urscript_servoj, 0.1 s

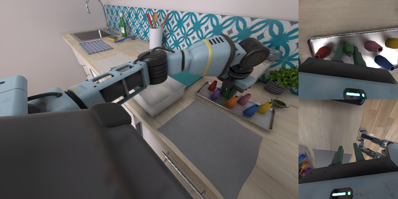R joints 157 51 -92 124 -58 99 -38, 370 -212 1058, 0 -1 -100, -93 -37 0, 32. L joints 121 12 -79 57 75 -84 29, 704 88 919, 29 -7 -96, -26 -97 0, 30. Torso joints 341. Base. Head 49 46. Camera 188 61 1243, 45 53 -72, 76 -65 0
servoj([2.7359, 0.8965, -1.6087, 2.1580, -1.0053, 1.7285, -0.6547]) # right
rq_move(181) # right
servoj([2.1116, 0.2165, -1.3805, 1.0015, 1.3091, -1.4651, 0.5117]) # left
rq_move(184) # left
set_torso([0.341])
set_base([0.000, 0.000, 0.0000])
set_head([0.8624, 0.7981])

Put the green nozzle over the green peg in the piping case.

servoj([2.1272, 0.2129, -1.3713, 0.9954, 1.3145, -1.4830, 0.5073]) # left
rq_move(192) # left
